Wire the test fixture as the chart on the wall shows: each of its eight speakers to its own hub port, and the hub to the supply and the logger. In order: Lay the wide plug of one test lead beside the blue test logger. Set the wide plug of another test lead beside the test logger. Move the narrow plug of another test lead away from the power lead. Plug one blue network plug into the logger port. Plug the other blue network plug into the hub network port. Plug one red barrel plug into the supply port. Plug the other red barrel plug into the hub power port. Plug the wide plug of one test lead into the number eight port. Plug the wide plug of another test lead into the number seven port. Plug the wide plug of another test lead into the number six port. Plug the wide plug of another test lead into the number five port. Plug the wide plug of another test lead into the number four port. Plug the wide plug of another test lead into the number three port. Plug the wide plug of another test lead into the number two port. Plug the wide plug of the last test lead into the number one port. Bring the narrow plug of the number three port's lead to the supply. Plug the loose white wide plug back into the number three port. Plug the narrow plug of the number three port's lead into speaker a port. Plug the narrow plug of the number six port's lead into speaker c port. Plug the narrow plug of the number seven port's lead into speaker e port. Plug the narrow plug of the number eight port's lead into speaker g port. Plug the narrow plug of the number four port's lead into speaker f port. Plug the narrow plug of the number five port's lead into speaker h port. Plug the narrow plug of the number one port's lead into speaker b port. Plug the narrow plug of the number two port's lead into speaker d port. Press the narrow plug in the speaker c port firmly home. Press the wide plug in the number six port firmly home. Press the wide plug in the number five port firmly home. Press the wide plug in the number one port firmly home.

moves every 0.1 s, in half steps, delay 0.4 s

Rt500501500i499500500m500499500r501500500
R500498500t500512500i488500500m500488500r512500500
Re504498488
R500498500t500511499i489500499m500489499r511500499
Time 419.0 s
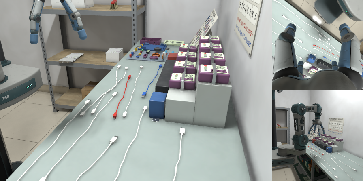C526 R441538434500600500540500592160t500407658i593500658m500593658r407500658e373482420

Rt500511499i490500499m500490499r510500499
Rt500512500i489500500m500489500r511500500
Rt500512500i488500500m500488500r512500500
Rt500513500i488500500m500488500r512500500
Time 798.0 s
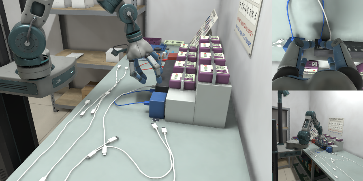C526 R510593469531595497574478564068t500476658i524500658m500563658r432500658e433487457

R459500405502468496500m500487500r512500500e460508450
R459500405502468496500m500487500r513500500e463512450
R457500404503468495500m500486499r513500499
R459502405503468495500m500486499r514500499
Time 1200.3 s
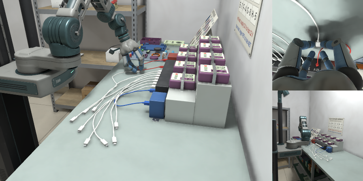C526 R503613553540590485573478564029t500476657i525500657m500524657r475500658e450503522

Rt500505500i495500500m500495500r506500500
Rt500505500i495500500m500495500r506500500
Rt500505500i495500500m500495500r506500500
Rt500505500i495500500m500495500r506500500
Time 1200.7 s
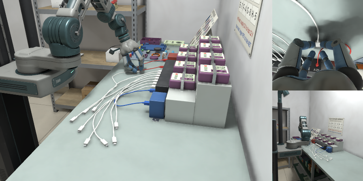C526 R503613553540590485573478564024t500479657i521500658m500522657r479500658e450503522

Rt500499500i495500500m500495500r506500500
R500500500t500499499i494500499m500495500r506500499
Ri499500499m500495500r506500499
Rm500495500r505500500
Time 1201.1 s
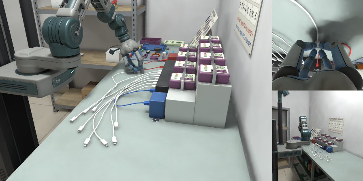C526 R503612553540590485573478564015t500483658i517500658m500517657r485500658e450503522

Rm500494500
Ri499500500m500495499r503500499
Rt500503499i494500498m500493496r507500496
Rt500506497i490500495m500489492r512500492
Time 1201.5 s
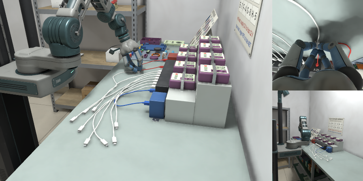C526 R503612553540590485573478564012t500481657i515500658m500512658r490500659e450503522

Rt500508496i487500493m500486491r515500491
hold
hold
R500500500503500499500t500508497i491500495m500489494r511500494
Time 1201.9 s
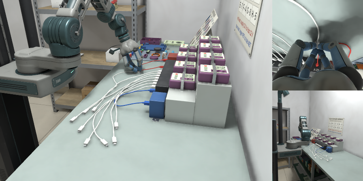C526 R503612553540590485573478564011t500481657i514500657m500511658r491500658e450503522

R500500500505500498500t500503498i499500498m500499497r500500497
R500500500507500499500t500497499i508500500m500509499r488500499
R500500500507500499500t500495500i511500501m500513500r484500500
Ri511500502r487500501
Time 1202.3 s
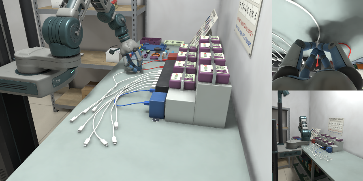C526 R503612553541590485573477564011t500481658i513500657m500511658r492500658e450503521

Ri506500501
hold
hold
Rt500505500i495500500m500495500r506500500
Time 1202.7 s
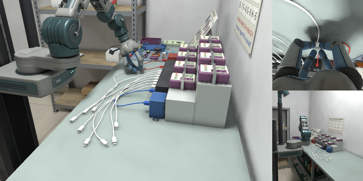C526 R503612553541590489573474563024t500477657i521500657m500520657r480500657e450502520

Rr506500500
Rt500505500i495500500m500495500r506500500
Rt500505500i495500500m500495500r506500500
Rt500505500i495500500m500495500r506500500
Rt500505500i495500500m500495500r506500500
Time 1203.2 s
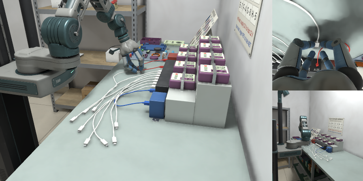C526 R503612553541590489573474563025t500478658i522500658m500522658r479500658e450502519

Rt500500499i495500500m500495500r506500500
Rt500500499i499500500m500495500r506500500
Ri500500499m500495500r506500500
Rm500494499r505500499
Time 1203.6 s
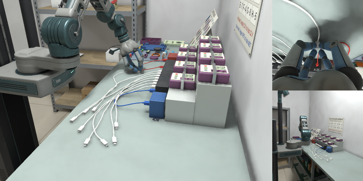C526 R503612553541590489573474563014t500483658i517500658m500517658r485500658e450502519

Rm500493499
Rt500504499i494500498m500494497r507500496
Rt500507497i490500496m500490494r512500494
Rt500509495i486500493m500486491r515500491
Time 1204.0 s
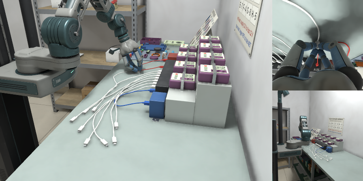C526 R503612553541590489573474563011t500483658i516500658m500512659r490500659e450502519

hold
hold
hold
R500498500
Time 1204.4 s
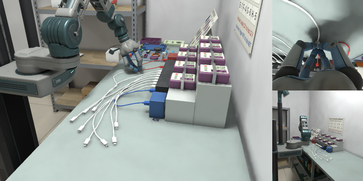C526 R503612553541590489573474563009t500483658i516500658m500511658r492500659e450502519

R500494500
R500484500
R501474498
R506460496501500503500
R513448493
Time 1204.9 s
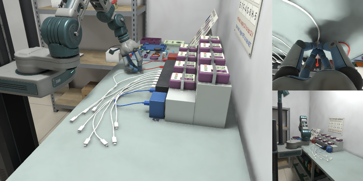C526 R503612553541590489573474563009t500483657i516500658m500511658r492500658e450502519

R527436487502502505500
R541430481503504511500
R558432474505508516500
R570442468507510522500
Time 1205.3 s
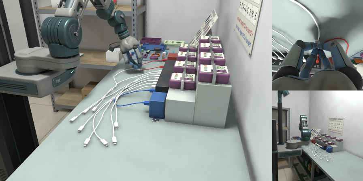C526 R503607553541591489573474563009t500483657i516500658m500511658r492500658e449499516

R582460463508510524500
R586476459511510523500
R582494463509508518500
R572508469507506513500
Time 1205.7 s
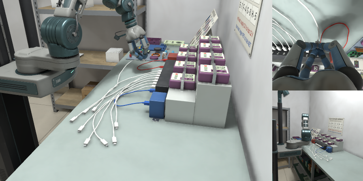C526 R513591548532594491578479559009t500483657i516500658m500511658r492500658e454494506

R553522480504502506500
R539528486503500504500
R522524493
R513520497
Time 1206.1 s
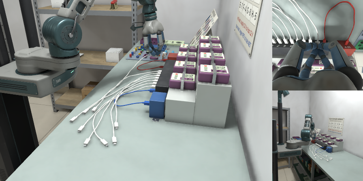C526 R530587540516599495584489553008t500483657i516500658m500511658r492500658e467499503

R504514500
R502512501
R500508500
R498506499
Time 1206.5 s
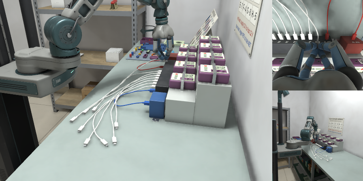C526 R537593538513599497585491552009t500483657i516500658m500511658r492500658e472503504

hold
hold
Rt500497500i502500500
hold
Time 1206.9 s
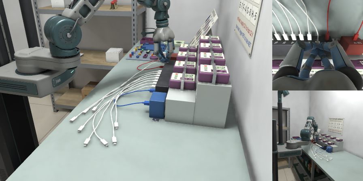C526 R538594538513599497585490552009t500483657i516500658m500511658r492500658e473503504

hold
Rt500497500i502500500
Rt500497500i502500500
Rt500497500i502500500
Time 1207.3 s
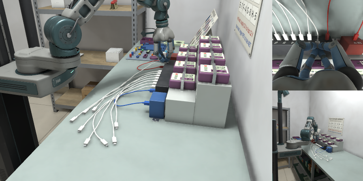C526 R538594538514599497585490552009t500482657i516500658m500511658r492500658e473503504

Rt500497500i502500500
Rt500497500i502500500
Rt500496500i502500500
Rt500496500i502500500
Rt500495501i502500500
Ri502500500
Rt500498500i502500500
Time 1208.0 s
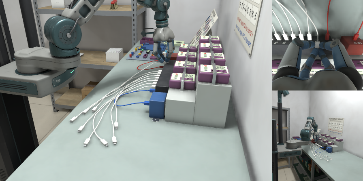C526 R538594538514599497585490552017t500475657i521500658m500511658r492500658e473503504

R498506499498500495500i502500500
R497506501497500489500i502500500
R495508502495500479500i502500500
R493508501492502471500i502500500
R490510502490500466500i502500500
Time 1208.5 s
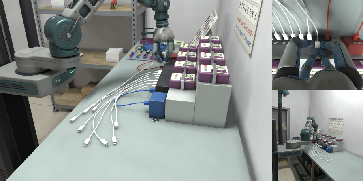C526 R538594538514599497585490552022t500470658i523500658m500511658r493500657e472503504

R492510503491500464500i502500500
R492510503491500464500i502500500e465504516
R493506501492500467500i502500500
R496506500492500476500
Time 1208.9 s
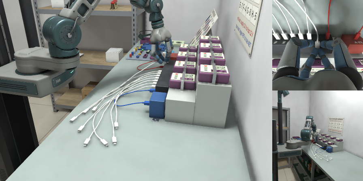C526 R537595538531595493582478552022t500470657i525500658m500511658r493500657e465500506

R497504501495500484500
R497502501497500492500
hold
hold
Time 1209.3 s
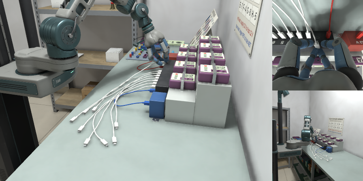C526 R536596538553584488574462555022t500470657i528500658m500511658r492500658e459501509

hold
Rt500505500i494500500m500495500r502500500
hold
Rt500502500i494500499
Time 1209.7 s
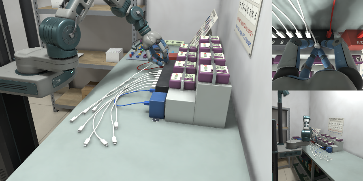C526 R536596538557581486572459555022t500470657i528500658m500511658r492500658e459501510

Rt500498500i494500500
Ri494500500
Rt500501500i499500500m500494497
R501502498t500506500i503500500m500488494r510500495
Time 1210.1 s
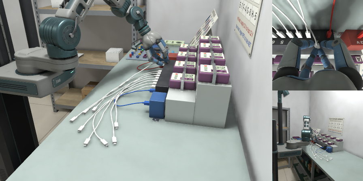C526 R536596538557581486572459555019t500473658i523500658m500512660r491500659e458501510

Rt500509500i505500500
Rt500512499i505500499
Rt500513497i505500499
Ri502500499
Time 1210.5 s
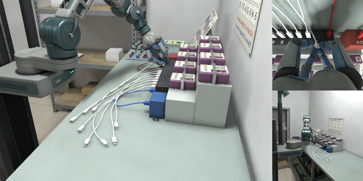C526 R536596538557581486572459555020t500472658i521500658m500511660r490500659e458501510

Rt500504496i498500499
Rt500498497i494500500
Rt500493498
Rt500491499i495500500
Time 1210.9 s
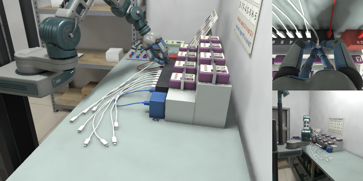C526 R536596538557581486572459555009t500483657i528500658m500511660r491500659e458501510

Rt500488502i495500500
Rt500494503i494500500
Rt500502502i493500499
Rt500506501i493500498
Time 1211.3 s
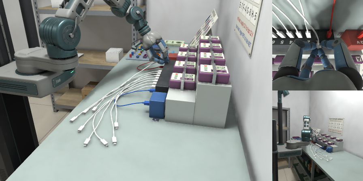C526 R536596538557581486572459555011t500481655i527500659m500511660r491500659e458501510

Rt500506500i494500497
Rt500503499i491500496m500490495r509500496
Rt500504497i488500494m500487493r512500494
Rt500505497i487500494m500486492r513500493
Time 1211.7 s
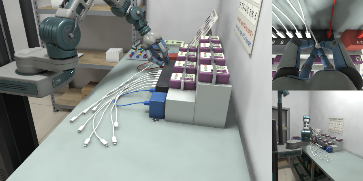C526 R536596538557581486572459555018t500473657i522500659m500511660r491500659e458501510

Ri486500494m500485492r514500492
Rt500506498i486500494m500483491r515500492
Rt500506497i484500493m500482490r516500491
Rt500507497i483500492m500481489r517500490
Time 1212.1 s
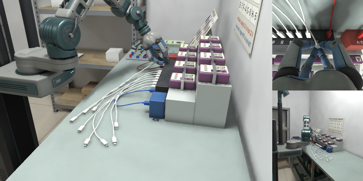C526 R536596538557581486572459555016t500475657i521500658m500511660r491500659e458501510

Rt500508497i482500492m500480489r518500489
R496500500t500508496i481500491m500479488r520500488
R490496502t500509496i480500490m500478487r521500488
R483494503t500510496i479500489m500477486r521500487
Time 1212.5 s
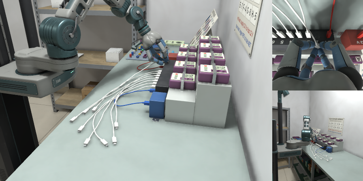C526 R536596538557581486572459555015t500476656i520500658m500510659r491500659e458501510

R480494503t500511495m500476485r522500486
R479494505t500512495i479500488m500475484r523500485
R481494506t500513494i478500487m500473483r524500484
R485496503i477500487m500472482r525500483
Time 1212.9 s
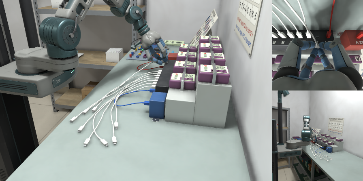C526 R534595539557581486572459555015t500476656i518500658m500510659r492500659e457500510

R493498501t500514493i476500486m500471481r526500482
Rt500515493i475500485m500470480r527500481
Ri474500484m500469479r528500480
R500500500t500516492i473500483m500468478r529500479
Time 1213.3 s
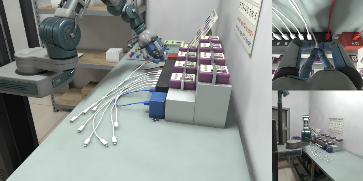C526 R530594540557581486572459555014t500476656i518500658m500510659r492500658e455499510

Ri472500483m500468477r530500478
Rt500515494m500505501r495500501
hold
Rt500515493m500512504r491500503
